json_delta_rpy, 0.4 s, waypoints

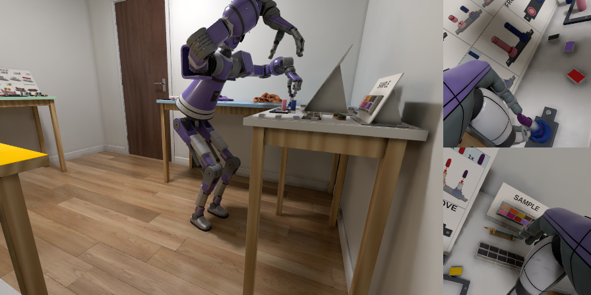R 562 -204 1076, 0 0 -100, 100 0 0, 96, tips 15 -12 123, 21 106 124, 4 106 125, -13 107 122. L 432 277 929, 0 0 -100, -88 48 0, 9, tips 15 -29 124, 16 -64 125, 7 -44 66, -10 -42 60. Base. Camera 910 -1029 929, -60 76 -26, 78 62 2

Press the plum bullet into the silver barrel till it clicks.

{"right": {"position": {"x": 0.1, "y": 0.1, "z": -0.1}}, "left": {"position": {"x": 1.7, "y": -5.6, "z": 17.7}, "rotation": {"roll": 0.2, "pitch": 0.1, "yaw": -16.5}, "grip": 0.11, "thumb": {"thumb_x": 0.1, "thumb_y": 0.5, "thumb_z": 0.0}, "index": {"index_x": -0.2, "index_y": -0.4, "index_z": 0.0}, "middle": {"middle_x": -0.4, "middle_y": 0.4, "middle_z": 6.0}, "ring": {"ring_x": 0.0, "ring_y": 1.3, "ring_z": 5.9}}, "base": {"forward": 0.1, "left": 0.0, "turn_left": 0.0}}
